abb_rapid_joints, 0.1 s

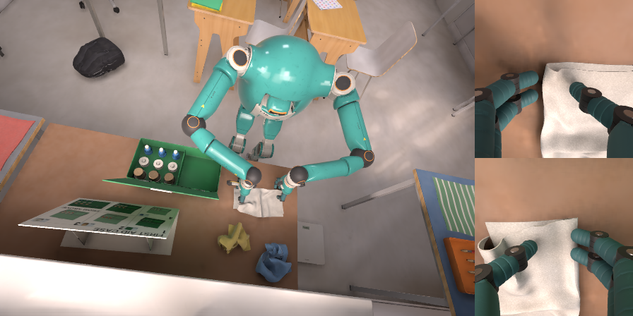R joints 91 45 -71 91 75 -84 -119, 518 -98 23, -1 -1 -100, -100 -9 1, 36, tips 0 -27 145, 12 26 146, -12 26 146. L joints 88 47 -70 101 -107 84 78, 481 95 23, 0 0 -100, 100 9 0, 34, tips 0 26 146, 12 -25 146, -12 -25 147. Torso joints 391. Base. Camera 846 -265 1028, -45 12 -89, -11 98 18
T_ROB_R: MoveAbsJ [90.6,44.7,-71.2,90.8,75.3,-83.8,-119.2], vmax, fine, tool0;
T_ROB_R: g_MoveTo 35.8;
T_ROB_R: Set_thumb [0.0,-26.8,145.3];
T_ROB_R: Set_index [11.5,26.2,146.2];
T_ROB_R: Set_middle [-11.5,26.0,146.3];
T_ROB_L: MoveAbsJ [87.6,47.1,-70.0,100.6,-107.3,84.5,77.6], vmax, fine, tool0;
T_ROB_L: g_MoveTo 33.6;
T_ROB_L: Set_thumb [0.0,25.8,145.6];
T_ROB_L: Set_index [11.5,-24.7,146.1];
T_ROB_L: Set_middle [-11.5,-25.2,147.0];
Set_torso [391.2];
Set_base [0.0,0.0,0.0];

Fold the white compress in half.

T_ROB_R: MoveAbsJ [90.4,44.5,-71.3,90.5,75.1,-83.5,-119.3], vmax, fine, tool0;
T_ROB_R: g_MoveTo 36.0;
T_ROB_R: Set_thumb [0.0,-26.8,145.2];
T_ROB_R: Set_index [11.5,26.3,146.2];
T_ROB_R: Set_middle [-11.5,25.6,146.5];
T_ROB_L: MoveAbsJ [87.4,46.9,-70.1,100.3,-107.5,84.2,77.5], vmax, fine, tool0;
T_ROB_L: g_MoveTo 33.8;
T_ROB_L: Set_thumb [0.0,25.7,145.4];
T_ROB_L: Set_index [11.5,-25.0,146.2];
T_ROB_L: Set_middle [-11.5,-25.3,147.1];
Set_base [0.0,-0.1,0.0];
